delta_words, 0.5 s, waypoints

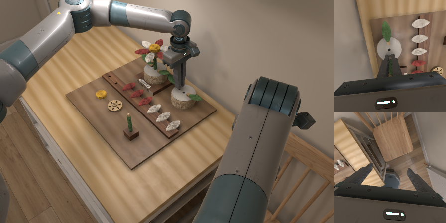R 161 584 312, 0 100 0, 8 0 -100, 128. L 49 774 849, 2 100 -3, -73 0 -68, 11. Base. Camera 862, 0 74 67, 100 0 0

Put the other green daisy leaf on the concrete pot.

R right 0 tipaway 0 L right 2 down 6 near 2 tipaway 3 tipleft 3 close 11 B500500500
